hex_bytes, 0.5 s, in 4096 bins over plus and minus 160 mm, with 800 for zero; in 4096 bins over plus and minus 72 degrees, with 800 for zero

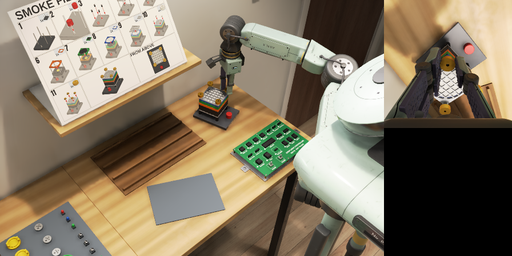R 137 1042 1226, 0 100 0, 30 0 -95, 20. Base. Camera 1164, 0 71 70, 100 -1 0

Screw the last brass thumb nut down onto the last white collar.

7F2801801806803E2BE12800800800
